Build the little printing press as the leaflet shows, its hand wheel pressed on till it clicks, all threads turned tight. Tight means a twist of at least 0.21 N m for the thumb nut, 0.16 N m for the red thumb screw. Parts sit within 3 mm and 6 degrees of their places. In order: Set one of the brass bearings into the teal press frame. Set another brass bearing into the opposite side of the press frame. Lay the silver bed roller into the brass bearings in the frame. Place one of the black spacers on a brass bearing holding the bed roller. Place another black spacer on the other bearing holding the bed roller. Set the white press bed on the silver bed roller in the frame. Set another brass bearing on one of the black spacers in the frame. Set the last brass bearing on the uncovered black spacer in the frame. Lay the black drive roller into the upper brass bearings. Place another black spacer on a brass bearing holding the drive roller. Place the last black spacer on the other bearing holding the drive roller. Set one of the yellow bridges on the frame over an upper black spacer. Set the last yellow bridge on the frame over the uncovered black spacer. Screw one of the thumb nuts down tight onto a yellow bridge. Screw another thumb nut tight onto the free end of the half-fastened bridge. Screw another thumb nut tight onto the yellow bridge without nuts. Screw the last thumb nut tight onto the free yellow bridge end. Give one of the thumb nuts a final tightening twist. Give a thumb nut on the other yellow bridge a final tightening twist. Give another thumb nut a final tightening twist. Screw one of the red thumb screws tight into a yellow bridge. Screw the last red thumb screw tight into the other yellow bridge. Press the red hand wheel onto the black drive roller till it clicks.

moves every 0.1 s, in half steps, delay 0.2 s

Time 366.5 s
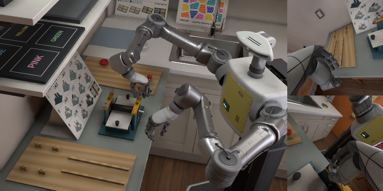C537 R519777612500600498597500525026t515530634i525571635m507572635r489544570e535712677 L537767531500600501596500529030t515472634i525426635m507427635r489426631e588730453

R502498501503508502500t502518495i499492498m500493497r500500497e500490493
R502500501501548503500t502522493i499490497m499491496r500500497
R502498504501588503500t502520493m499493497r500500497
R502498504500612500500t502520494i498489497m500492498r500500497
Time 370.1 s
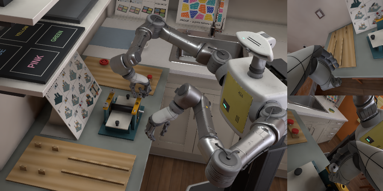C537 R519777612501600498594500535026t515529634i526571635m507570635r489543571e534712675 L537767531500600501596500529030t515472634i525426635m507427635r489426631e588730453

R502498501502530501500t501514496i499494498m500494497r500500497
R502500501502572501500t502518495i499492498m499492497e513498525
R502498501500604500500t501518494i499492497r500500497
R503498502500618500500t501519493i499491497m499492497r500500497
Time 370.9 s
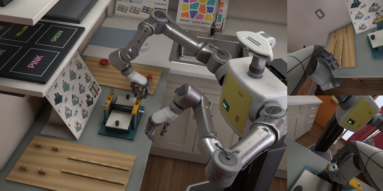C537 R518777612500600501593500464019t516532633i526568634m506566634r489543566e542709686 L537767531500600501596500529030t515472634i525426635m507427635r489426631e588730453

R506498501497618501500t501521493r500501497
R506498501497606501500t501519494i499492497m500494498r500501498e571486556
R507500500499596502500t501518494m500495498
R508498498497580501500t500516495i499492497r500502499
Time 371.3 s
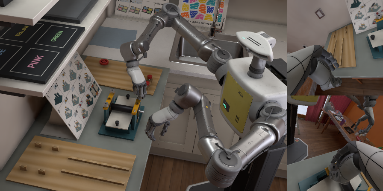C537 R518777612500600502531501405018t516533634i525568635m506566634r489544562e558706703 L537766531500600501596500529030t515472634i525426635m507427635r489426631e588730453

R508498498496558502500t500516495i499493498
R509498496497530501500t500509498i500496499m500497499r500501500
R509498496499496502500t500501500i500499500m500499500r500499501
R507500497500462500500t500499500i500501500m500501500
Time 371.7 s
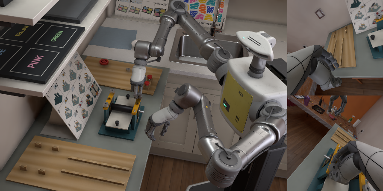C537 R518777613500600501474501404019t516533634i525569635m506566634r489547560e568705710 L537767531500600501596500529030t515472634i525426635m507427635r489426631e588730453

R506500499500434500500
R506498499500416500500t500499500i500501500
R503498499500406500500i500501500m500501500e435504450
R501498498501400498500t500497500i500503500m500503500
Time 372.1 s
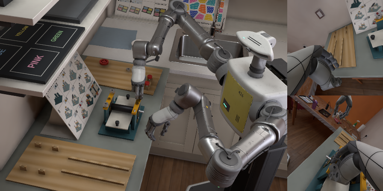C537 R519777613500600500496500400022t515531634i525570635m506568635r489546561e565705708 L537766531500600501596500529030t515472634i525426635m507427635r489426631e589730453

R502496497501396498500
R502496497501396498500i500501500m500502499e425514427
R502498497501398498500t500499500m500503500r500498504
R502498497503398499500t500502501m501499501r500498510e435510419
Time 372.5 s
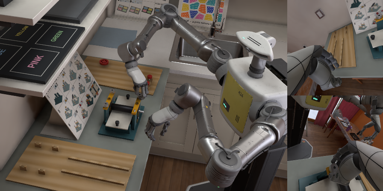C537 R519777613499600500563500423028t515528634i525573635m506571635r489546561e551707697 L537767531500600501596500529030t515472634i525426635m507427635r489426631e588730453

R501500498503398502500t501504500i500497500m501497501
R499498497503404502500t501505500m501496500
R501498498504430500500t500501500i500497501m500497500e467506446
R503498499504462500500t500501500i500501501m500499500
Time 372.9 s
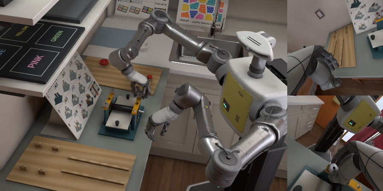C537 R519777612500600498599500488026t515529635i525572635m507571635r489543570e539709683 L537766531500600501596500529030t515472634i525426635m507427635r489426631e588730453

R504498500502494501500t501510498i500497499m500496499r500500498
R503500502502526501500t502518494i499493497m499493497r500500497
R502500501502562501500t502521493i499492497m499492496r500500497
R503498502502590501500t502519494i499492498m500493497r500500497e533490549
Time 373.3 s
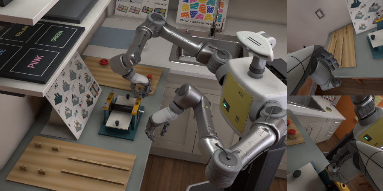C537 R519777612501600500598500520022t515531634i525570636m507568635r489544571e536710677 L537767530500600501596500529030t515472634i525426635m507427635r489426631e588730453

R505496503500602500500t502519494i499491498r500500497
R505498503499606502500t502521493i499490497m500493498r500500497
R505498503499606502500t502521493i499491497m499494498r500501497e561490572
R507498504500606500500t501518494i499493498m500495498r500501497
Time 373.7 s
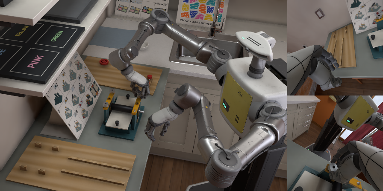C537 R518777612500600501593500463018t516533634i526569635m507565634r489544566e542708686 L537767531500600501596500529030t515472634i525426635m507427635r489426631e588730453

R508498503498604499500t501517495m500496498r500501497
R508498503497602501500t501515496i499494499m500497499r500501497e569488555
R508498503499598502500t501514496e565488548
R509498501499592502500t501513496i499494498r500501499e554496539
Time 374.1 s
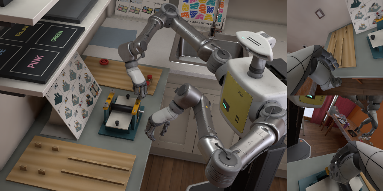C537 R518777612500600501541501409018t516533634i526569635m507565634r489545562e556706701 L537767531500600501596500529030t515472634i525426635m507427635r489426631e588730453

R507498497497572501500t500511497i498494498
R505498496496548502500t500509498m501496499
R500498496498516503500t500504499i498499500m501497499
R499498497499486502500t500501500i500502501m500498500
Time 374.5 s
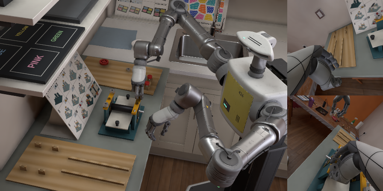C537 R519777613501600501478501402019t516533634i528569635m506569635r489546560e567704709 L537766531500600501596500529030t515472634i525426635m507427635r489426631e588730453

R498498499500480500500t500500499m500499500
Ri500503500
Rt500500499i500502500m500500499
R501498498t500499500i500503500m500502500
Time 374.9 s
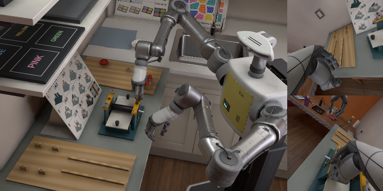C537 R519777613501600500479500402022t515531634i528569636m506569635r489546560e567705710 L537767531500600501596500529030t515472634i525426635m507427635r489426631e588730453

Rt499497500i500506500m500505500r500499502
Rt499496500i499506500m500506500r500498505
Ri498504499m500506500r500499506
R500498500501474503500t500499500i497502499r500499506
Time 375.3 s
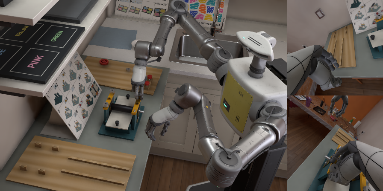C537 R519777613501600500480500402027t515529634i528573636m506571635r489546561e567705709 L537766531500600501596500529030t515472634i525426635m507427635r489426631e588730453

R499498502501440503500i497501500r500499505
R498498499500418500500i497499500m501499500r500499504
R500498496499400497500i500498501
R503498495499388497500m500498500
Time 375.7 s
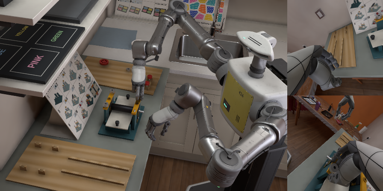C537 R519777613499600501500501400035t515526634i526577635m506577635r489544569e564705707 L537766531500600501596500529030t515472634i525426635m507427635r489426631e588730453

R503498495501382498500i501498500
R505498496501384498500m500499501
R505496496501396498500e431518421
R505498496501414498500i500499500
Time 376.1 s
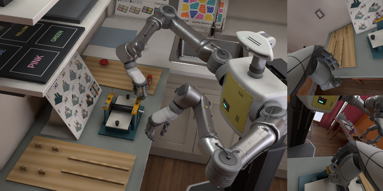C537 R518777613499600500571500430032t515526634i526575636m507575635r489543571e549708695 L537767531500600501596500529030t515472634i525426635m507427635r489426631e588730453

R504496498503450499500t501504500i500495500m500496499
R503498499503482499500t501507500i500492500m500494499
Rt501509501i500495500m500495500
Rt500503500i499500500m500496500
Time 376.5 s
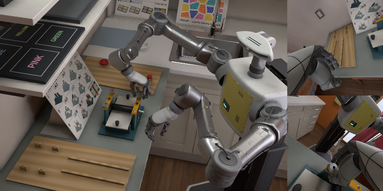C537 R518777612500600499598500482030t515527634i526573635m507573635r489543571e539711684 L537767530500600501596500529030t515472634i525426635m507427635r489426631e588730453

Rt500497500i500501500m500496500
Rt501513496i499492498m500495498r500500499
Rt503528491i498485496m499489495r500500497
R503498499500504500500t503529489i498485495m499488494
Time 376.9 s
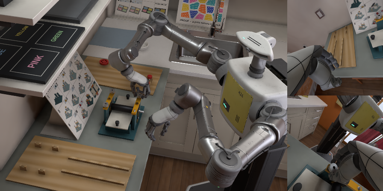C537 R519777612500600500599500484023t515530634i525570636m507568635r489543571e539711683 L537766531500600501596500529030t515472634i525426635m507427635r489426631e588730453

R503498499500524500500t502526491i498487496m499489495r500500497
R504498500500546500500t502526490i498485495r500500497e518492523
R504498500499556502500t502527490m500489495r500500497
R504498500499554502500t503528489i498484495m500488495r500500497
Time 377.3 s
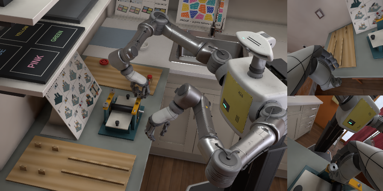C537 R518777612501600500596499472018t516533634i526568635m506566634r489543567e540711684 L537767531500600501596500529030t515472634i525426635m507427635r489426631e588730453

R504498500500536500500t503531487i497483494m499487494r500501497
Rt503533486i497483494r500501497
Rt503532487
R506498499t503530488i497484494m500488495r500501498
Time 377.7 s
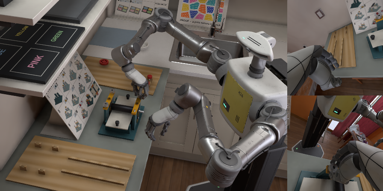C537 R518777612500600500583500443018t516533634i526568636m506566634r489544563e545709691 L537766531500600501596500529030t515472634i525426635m507427635r489426631e588730453

R506498499500504500500t502528489m500489495
R506498501500524500500t502528490i497485495m500490496r500502499
R506498501500546500500t502527490
R506498501500556500500t502526490i498486495m500491496e534490533
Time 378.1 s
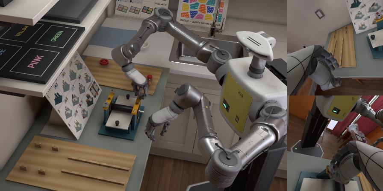C537 R518777612500600500581500441018t516533634i525568635m506566634r489545561e546709692 L537767531500600501596500529030t515472634i525426635m507427635r489426631e588730453

R506498501500554500500t502526490
R507498500500536500500t501526491
Rt501527490
Rt501528490m500490496
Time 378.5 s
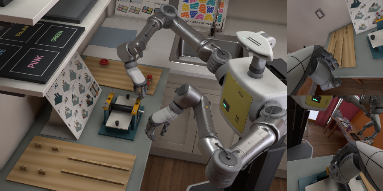C537 R518777612501600500553500415018t516533634i525568635m506566634r489547560e553707699 L537766531500600501596500529030t515472634i525426635m507427635r489426631e588730453

Rt501528490
R507498500499504502500t501528490i498485495
R507498500500524500500t501528490
R507498500500546500500t501528490
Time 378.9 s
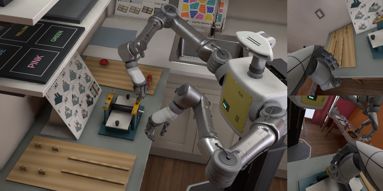C537 R518777612500600500551500414018t516533634i525568635m506566635r489547560e554707700 L537767531500600501596500529030t515472634i525426635m507427635r489426631e588730453

R506498501500556500500t501527490i498486495m500491496
R507498500500554500500t501527490
R507498500500534500500t500526490
Rt501527490
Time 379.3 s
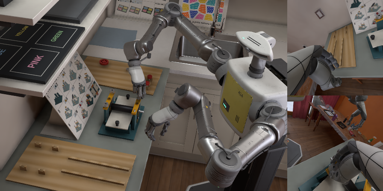C537 R518777613500600500520500402018t516533634i525568635m506566635r489547560e560707705 L537766531500600501596500529030t515472634i525426635m507427635r489426631e588730453

Rt500527490i498485495m500490496
Rt500528490
R508498498500506500500t500528490
R507498500502526501500t500527490
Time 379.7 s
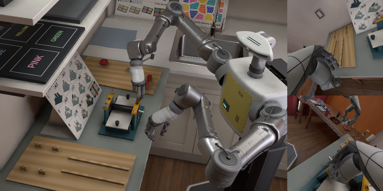C537 R518777613500600500510500401018t516533634i526568635m506566635r489547560e562706707 L537767531500600501596500529030t515472634i525426635m507427635r489426631e588730453

R507500500502546501500t500527490e524492515
R507500500502556501500t500526490
R507500500500554500500t500526490m500491496
R508500498499534502500t500526491i497486495
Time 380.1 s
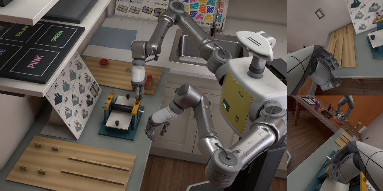C537 R518777613500600500487500401018t516533634i526568635m507566635r489547560e566705709 L537766531500600501596500529030t515472634i525426635m507427635r489426631e588730453

R507500497499514502500t500526490
Rt500526491
R507498497t500526490
Rt499521493i499489496m500493497
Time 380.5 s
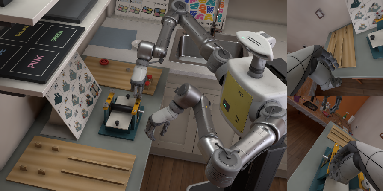C537 R519777613500600499467499406018t516533634i525568635m507567635r489547560e569706711 L537767531500600501596500529030t515472634i525426635m507427635r489426631e588730453

Rt500507498i500496499m500497499
Rt500499500i500501500m500501500
hold
Rm500501500
Rt500500499i500501500
Rt500498500i500503500m500502500
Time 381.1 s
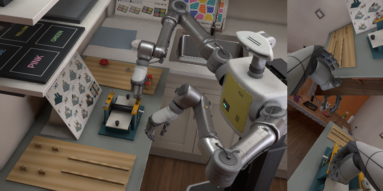C537 R519777613500600500467500406022t515531634i525569636m507568635r489547560e569706711 L537767531500600501596500529030t515472634i525426635m507427635r489426631e589730453

Rt499495500i500507500m500506500r500499503
Ri500507500m500507500r500498506
Rt500498500i500506500m500504500r500497507
R503500499500494500500r500499506
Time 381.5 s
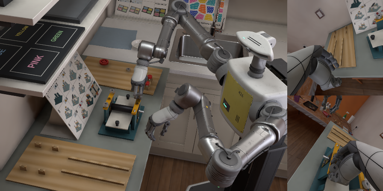C537 R519777613500600500467500406026t515529634i525571635m507570635r489546561e569706711 L537766531500600501596500529030t515472634i525426635m507427635r489426631e588730453

R502500501501466498500t500501500i500499500m500499500r500499504
R502500501503436499500r500500503
R501500498500416500500i500497500
R502500497500404500500
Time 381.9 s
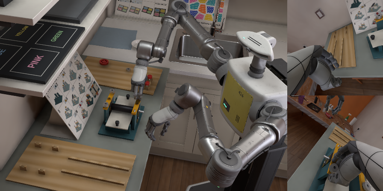C537 R519777613500600500471500404035t515526634i525578635m507576635r489544569e568706710 L537766531500600501596500529030t515472634i525426635m507427635r489426631e588730453

R502498497501400498500e424508440
R502498497501398498500
R502498497501398498500
R502498497501400498500e427516424
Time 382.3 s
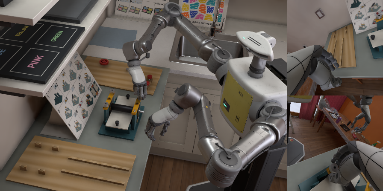C537 R519777613499600500542500409032t515527634i525575635m507574635r489544571e557706702 L537767531500600501596500529030t515472634i525426635m507427635r489426631e588730453

R502498497503408499500
R505498496503420499500e450506433
R504498498503444499500t501503500i500497500m500496500
R503498499503474499500t501507500i500493500m500495500
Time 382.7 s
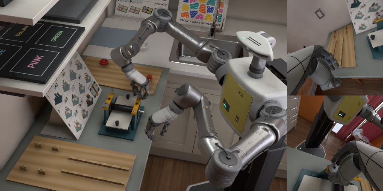C537 R518777613499600499592500460032t515527634i525575635m507575635r489544571e543709689 L537767531500600501596500529030t515472634i525426635m507427635r489426631e588730453

Rt501504500m500495500
Rt501504500i500495500m500495500
R503498499t500499500i501500500m500495500
Rt501508498i500496499m500497499
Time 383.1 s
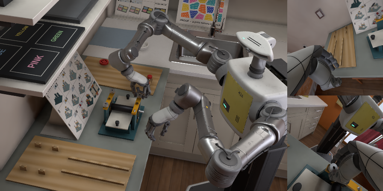C537 R519777612500600499599500484023t515531634i525570636m507570635r489544571e539710683 L537766531500600501596500529030t515472634i525426635m507427635r489426631e588730453

Rt502523492i498489496m499492495r500500497
Rt503526491i498487496m499490495
R504498500500516500500t502524492i498487496r500500497
R504498500500538500500t502524492i498486496r500500497
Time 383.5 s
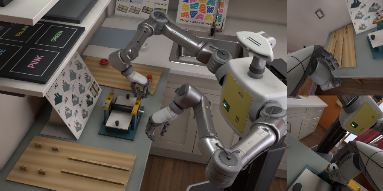C537 R519777612500600500599500484019t516532634i526569635m507567635r489544570e539710683 L537767531500600501596500529030t515472634i525426635m507427635r489426631e588730453

R504498500500554500500t502526490i498486495m500491496r500500497
R504498500500558500500t503530488i497484494m500489495r500500497
R504498500500544500500t503533486i497483493m500488494r500501497
R506498501500522500500t504535485i497482493m500487494r500501497e511494512
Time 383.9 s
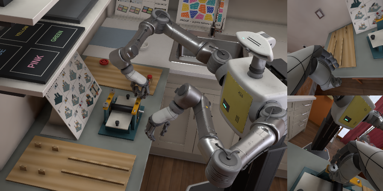C537 R519777612500600500592500461018t516533634i526568635m506565634r489544566e542709687 L537767531500600501596500529030t515472634i525426635m507427635r489426631e588730453

Rt504534485r500501497
Rt503534486
Rt503532487i497483494m499489495r500501498
R506498501500514500500t503531487i497484494r499502499
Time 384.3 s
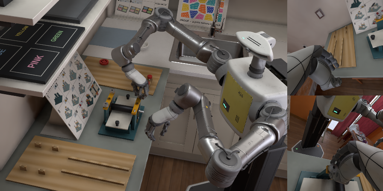C537 R518777612500600500582500443017t516533634i526567635m507565634r489545562e546708691 L537767530500600501596500529030t515472634i525426635m507427635r489426631e588730453

R506498501500538500500t503530488m499490496
R506498501500554500500t503529489i496485495
R506498501499560502500t503528489m500491496
R506498501499544502500t503528489
